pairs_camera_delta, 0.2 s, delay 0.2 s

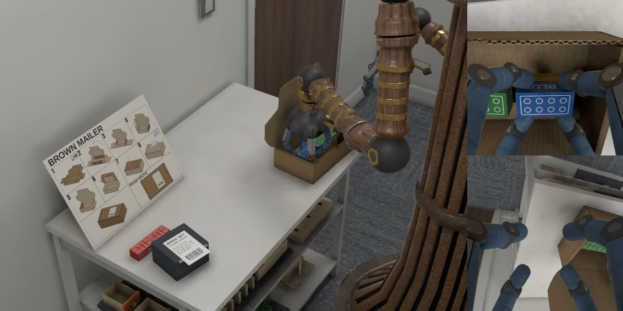R 489 -216 2403, -33 75 57, -85 2 -52, 66, tips 0 -43 179, 43 0 179, 0 43 179, -42 0 179. L 239 -8 2319, 1 80 60, 10 60 -79, 52, tips 0 36 178, 35 3 178, -2 -36 178, -36 -3 178. Base. Camera 1445, -1 -80 -60

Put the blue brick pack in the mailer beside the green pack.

R: position x=+0 y=+0 z=+0 grip=+1 thumb thumb_x=+0 thumb_y=+0 thumb_z=+0 index index_x=+0 index_y=+0 index_z=+0 middle middle_x=+0 middle_y=-1 middle_z=+0 ring ring_x=+0 ring_y=+0 ring_z=+0 | L: position x=+0 y=+0 z=+0 grip=+14 thumb thumb_x=+0 thumb_y=+8 thumb_z=+0 index index_x=+7 index_y=-2 index_z=+0 middle middle_x=+2 middle_y=-8 middle_z=+0 ring ring_x=-6 ring_y=+2 ring_z=+0 | base forward=+0 left=+0 turn_left=+0.0
